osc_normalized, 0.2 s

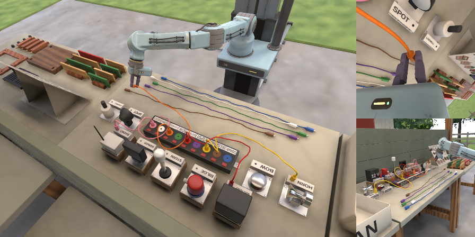R 751 -294 140, 49 -6 -87, 69 -59 43, 15. Camera 1246 317 768, -51 -38 -77, -51 86 -9

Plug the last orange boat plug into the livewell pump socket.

[0.025, -0.131, -0.007, 0.179, -0.162, -0.202, 1.00]
